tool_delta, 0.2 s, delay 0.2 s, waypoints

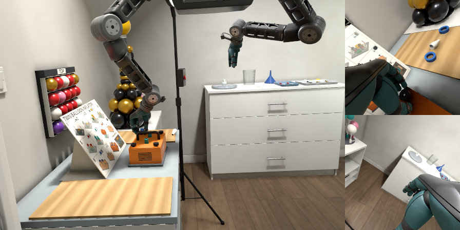R 341 82 1591, 0 100 0, 7 0 100, 96, tips 15 -12 123, 21 106 124, 4 106 125, -13 107 122. L -180 373 1322, 0 100 -1, 83 -1 -56, 34, tips 16 -23 124, 24 -71 126, 6 -72 125, -10 -41 64. Base. Camera 476, -1 22 98, 100 6 0

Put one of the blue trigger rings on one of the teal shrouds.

R500500501500500499500 L505509470500500500499t500500500i500501500m500501500r500500501 B500500500
